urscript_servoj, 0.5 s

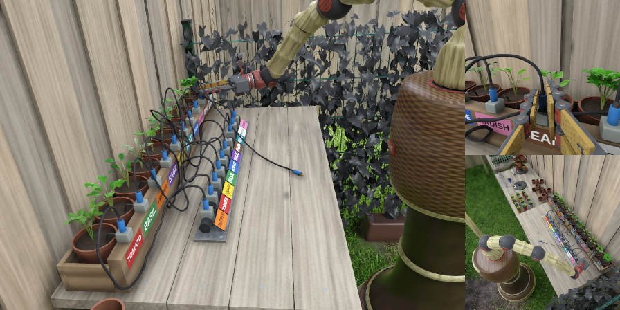R joints 42 66 34 40 111 69 36, 832 -387 141, 94 33 -7, 33 -94 1, 12. Torso joints 313. Base. Camera 524 1026 579, 13 -88 -45, -99 -11 -7
servoj([0.7261, 1.1560, 0.5905, 0.6926, 1.9318, 1.1962, 0.6333])
rq_move(232)
set_torso([0.313])
set_base([0.000, 0.000, 0.0000])

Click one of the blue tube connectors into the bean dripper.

servoj([0.7092, 1.1459, 0.5640, 0.7210, 1.8251, 1.0548, 0.7050])
rq_move(255)
set_base([0.000, 0.000, -0.0004])
